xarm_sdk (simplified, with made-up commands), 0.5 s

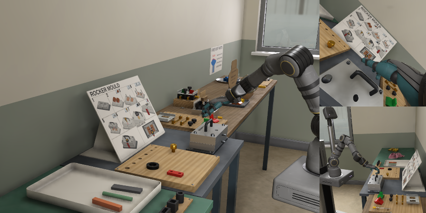R 545 -28 101, 18 10 -98, 96 20 20, 0, tips 63 57 83, 17 77 101, 3 56 88. Base. Camera -260 1368 557, 60 -76 -25, -78 -62 2
arm.set_servo_cartesian([544.5, -28.3, 101.2, 168.6, -3.4, 102.2])
arm.set_gripper_position(0)
arm.move_thumb(63.2, 57.5, 83.2)
arm.move_index(17.3, 77.0, 100.8)
arm.move_middle(3.4, 56.4, 87.7)
base.move(0.0, 0.0, 0.0)

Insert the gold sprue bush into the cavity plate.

arm.set_servo_cartesian([544.5, -28.3, 101.3, 168.7, -3.4, 102.2])
arm.set_gripper_position(645)
arm.move_thumb(14.7, -10.8, 102.8)
arm.move_index(13.5, 89.4, 104.0)
arm.move_middle(5.2, 37.1, 62.5)
base.move(0.0, -0.2, 0.0)
